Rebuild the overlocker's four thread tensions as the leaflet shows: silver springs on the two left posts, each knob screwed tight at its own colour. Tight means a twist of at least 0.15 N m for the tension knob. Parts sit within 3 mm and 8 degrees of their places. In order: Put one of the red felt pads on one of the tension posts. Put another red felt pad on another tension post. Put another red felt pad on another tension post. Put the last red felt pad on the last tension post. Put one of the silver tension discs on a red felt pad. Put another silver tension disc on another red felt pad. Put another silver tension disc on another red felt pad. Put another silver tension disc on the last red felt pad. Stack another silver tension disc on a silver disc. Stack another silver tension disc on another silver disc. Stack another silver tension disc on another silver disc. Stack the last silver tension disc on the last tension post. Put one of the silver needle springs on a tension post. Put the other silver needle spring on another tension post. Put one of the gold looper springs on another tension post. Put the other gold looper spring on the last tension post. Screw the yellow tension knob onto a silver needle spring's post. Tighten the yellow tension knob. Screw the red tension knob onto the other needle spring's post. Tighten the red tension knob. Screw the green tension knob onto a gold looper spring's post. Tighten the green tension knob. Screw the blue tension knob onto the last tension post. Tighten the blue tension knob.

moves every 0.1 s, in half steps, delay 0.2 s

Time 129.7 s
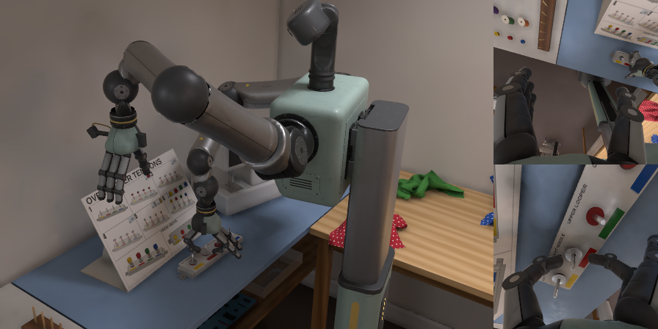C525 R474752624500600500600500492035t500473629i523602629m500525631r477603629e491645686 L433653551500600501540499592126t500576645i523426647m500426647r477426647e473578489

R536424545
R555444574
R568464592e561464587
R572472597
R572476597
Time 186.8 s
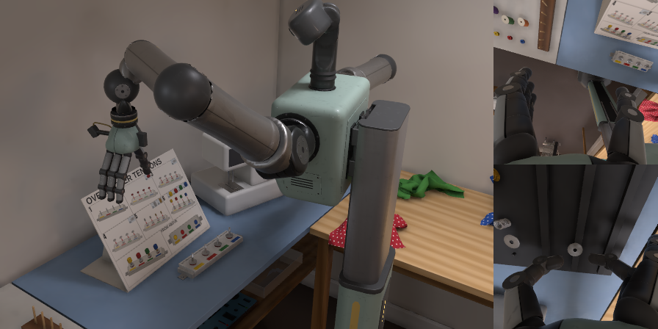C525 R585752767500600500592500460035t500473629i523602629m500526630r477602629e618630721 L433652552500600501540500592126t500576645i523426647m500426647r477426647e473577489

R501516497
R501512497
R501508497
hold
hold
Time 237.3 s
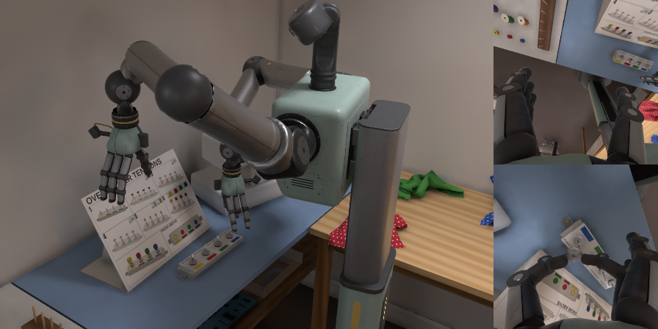C525 R492736651500600500538500407018t500479629i523582643m500515630r477587641e513632715 L434653551500600501539499592126t500576645i523426647m500426647r477426647e475577489

R503524501
R503510501
Re497494497
R503500501
hold
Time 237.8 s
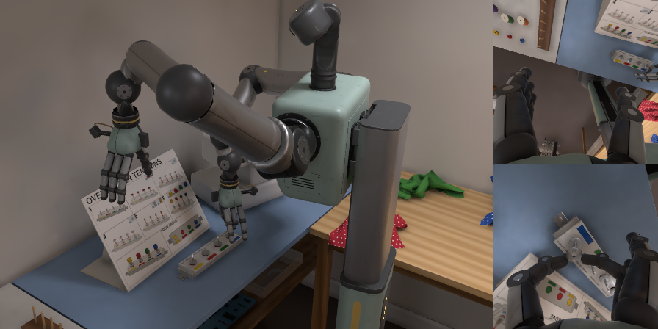C525 R491743649500600500538500407018t500479629i523582643m500515630r477587641e510639712 L434653551500600501539499592126t500576645i523426647m500426647r477426647e475577489

hold
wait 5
R503500503
hold
hold
hold
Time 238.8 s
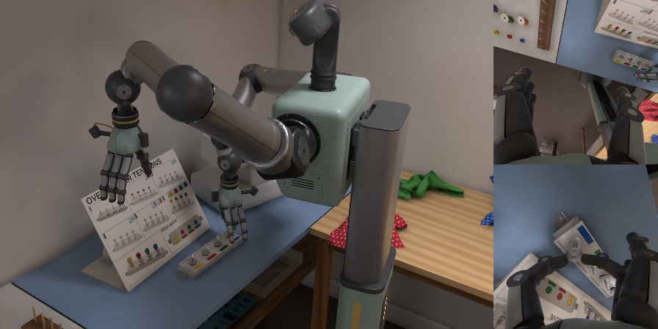C525 R491744650500600500538500408018t500479629i523582643m500515630r477587641e510638712 L434653551500600501539499592126t500576645i523426647m500426647r477426647e475578489

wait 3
R502500499
R501500497
R502502495
R503502497
R502504499
R503504501
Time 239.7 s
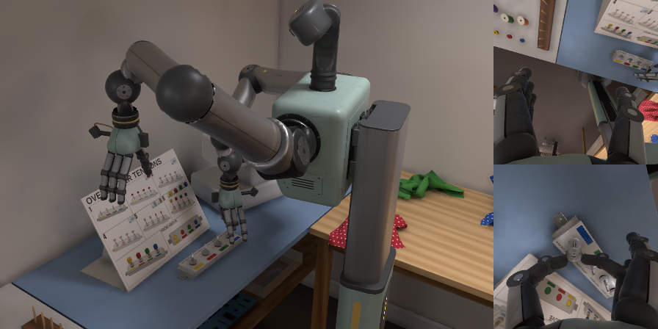C525 R491744649500600500538500408018t500479629i523582643m500515630r477587641e509639712 L434653551500600501539499592126t500576645i523426647m500426647r477426647e475578489

R503504501
R503504501
R503506501
R503508501
R502508499
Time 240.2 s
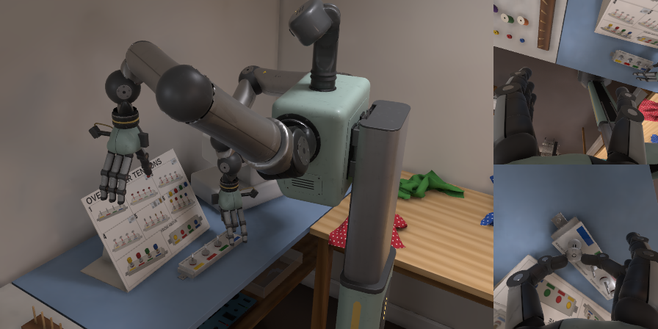C525 R491746649500600500538500408018t500479629i523582643m500515630r477587641e510639712 L434653551500600501539499592126t500576645i523426647m500426647r477426647e475578489

R502508499
R503508501
R503508501
R503508501
R503508501
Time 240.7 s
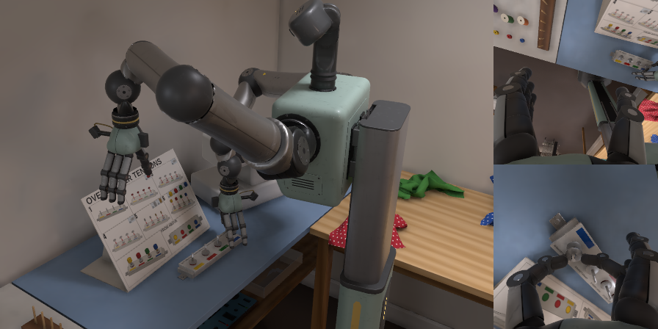C525 R491748649500600499538499407018t500479629i523582643m500515630r477587641e509641711 L434653551500600501539499592126t500576645i523426647m500426647r477426647e475578489

R503508501
R503508501
R503508501
R502508499
R502508499
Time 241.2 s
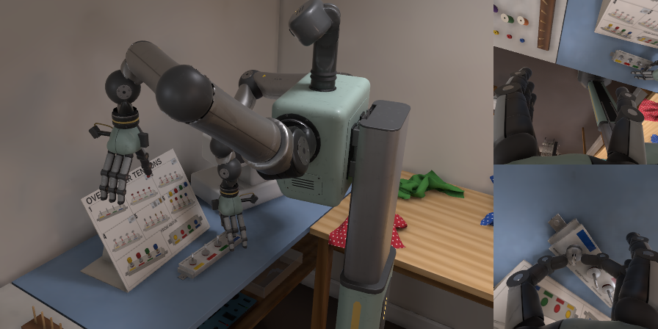C525 R491751649500600500538500408018t500479629i523582643m500515630r477587641e510643711 L434653551500600501539499592126t500576645i523426647m500426647r477426647e475578489

hold
R503502501
hold
hold
hold
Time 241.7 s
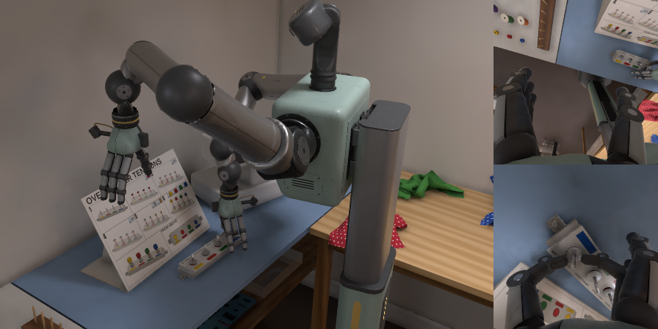C525 R491752649500600499538499408018t500479629i523582643m500515630r477587641e510644711 L434653551500600501539499592126t500576645i523426647m500426647r477426647e475578489

Rt500502500m500497499
Rt500499500m500499500
Rm500501500
R503498501
Rt500498500i500504498m500504500r500503498
Rt500495500i500511494m500507500r500509494
Rt500492500i500516490m500510500r500510493
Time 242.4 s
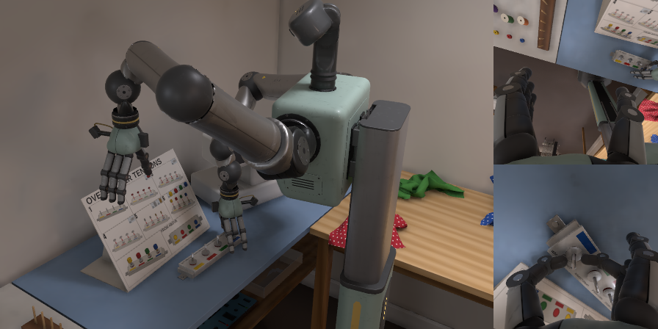C525 R491752649500600499538499408019t500479629i523582643m500515630r477587641e510644711 L434653551500600501539499592126t500576645i523426647m500426647r477426647e475578489

Rt500494500i500514490r500508493
Rt500497500i500510492r500506495
Ri500506495
Ri500504497
Rr500504497
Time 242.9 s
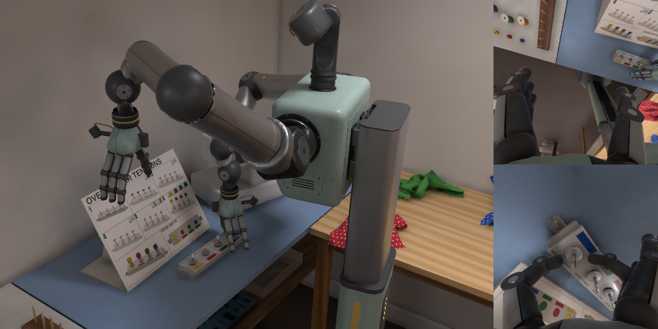C525 R491752649500600499538499408035t500472629i523598632m500525630r477596635e510644711 L434653551500600501539499592126t500576645i523426647m500426647r477426647e475578489

Rr500504496
hold
R503490501r500503497
R503478501
R502460499
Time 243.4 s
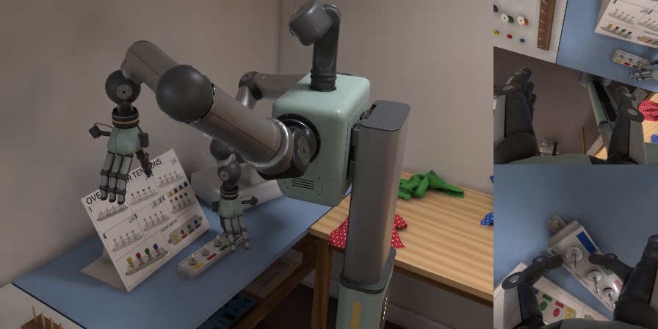C525 R491752649500600499538499408036t500472629i523603629m500526630r477600631e510644711 L434653551500600501539499592126t500576645i523426647m500426647r477426647e475578489

R502442499
R503434501502500499500
R503440501
R502454499
R503470501
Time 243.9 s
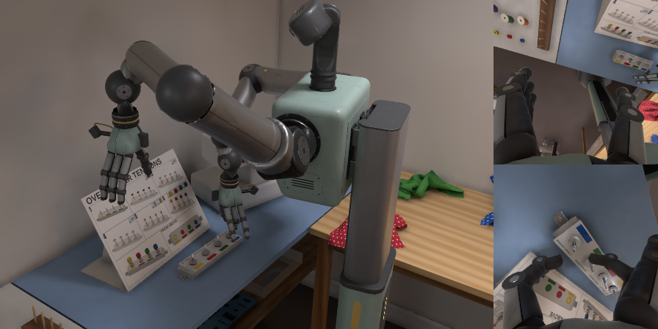C525 R491741649500600500538500408036t500472629i523602629m500526630r477602629e510637712 L434653551500600501539499592126t500576645i523426647m500426647r477426647e475578489

R503482501e498480501
Re497486499
hold
hold
hold
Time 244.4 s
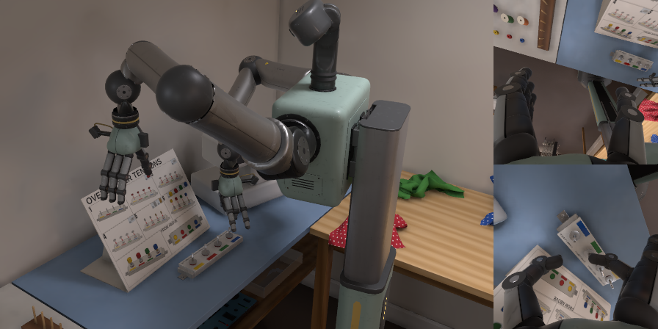C525 R491733649500600500538500407036t500472629i523602629m500526630r477602629e510631712 L434653551500600501539499592126t500576645i523426647m500426647r477426647e475577489

Rt500498502m500502502
Rt500491509m500512510
Rt500474517m500529517
Rt500459514m500536514
Rt500462508m500531507
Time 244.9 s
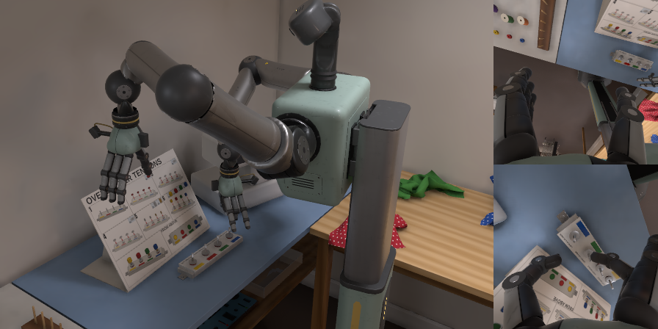C525 R491733649500600500538500407048t500467634i523602629m500533637r477602629e510631712 L434653551500600501539499592126t500576645i523426647m500426647r477426647e475577489

Rm500521500
Rt500488498m500511499
hold
hold
R514494516t500502500m500496500
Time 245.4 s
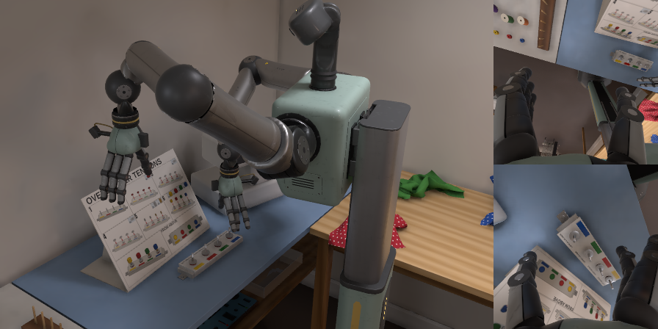C525 R491733649500600500538500407126t500425646i523602629m500573647r477602629e510631712 L434653551500600501539499592126t500576645i523426647m500426647r477426647e475577489

R528488533t500506500m500492500
R544484553t500509500m500490500
R555484569t500511499m500490499
R561486578t500509499m500490499
R562490580t500508499m500489499
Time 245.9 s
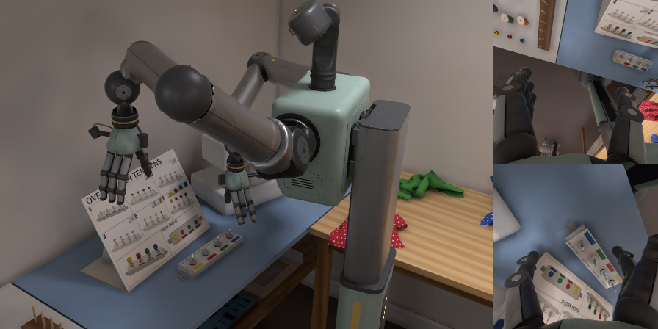C525 R499730660500600500538500407111t500434646i523602629m500563647r477602629e522629722 L434653551500600501539499592126t500576645i523426647m500426647r477426647e475577489

R562494580t500506500m500489500
R561498578t500506500m500489500e617494540
R560498576t500507500m500489501
R562498575t500508500m500488500
R567500575t500509500m500488500
